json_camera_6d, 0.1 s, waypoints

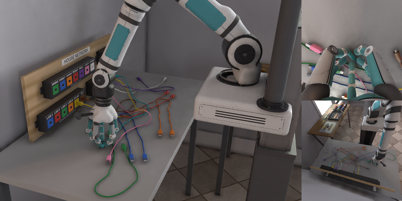R -183 153 1299, -6 94 34, 40 -29 87, 30, tips 0 -23 146, 22 -7 146, 13 19 147, -13 19 146, -22 -7 147. Base. Camera 707, 3 -91 -41
{"arm": {"position": [-0.183, 0.153, 1.299], "rotation": [-0.916, -0.187, 0.354, 0.396, -0.290, 0.871], "gripper": 0.030, "thumb": [0.000, -0.023, 0.146], "index": [0.022, -0.007, 0.146], "middle": [0.013, 0.019, 0.147], "ring": [-0.013, 0.019, 0.146], "little": [-0.022, -0.007, 0.147]}, "base": [0.000, 0.000, 0.000]}

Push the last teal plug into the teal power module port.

{"arm": {"position": [-0.183, 0.161, 1.301], "rotation": [-0.916, -0.189, 0.355, 0.397, -0.296, 0.869], "gripper": 0.030, "thumb": [0.000, -0.023, 0.146], "index": [0.022, -0.007, 0.146], "middle": [0.013, 0.018, 0.147], "ring": [-0.013, 0.018, 0.147], "little": [-0.021, -0.007, 0.147]}, "base": [0.000, 0.000, 0.000]}
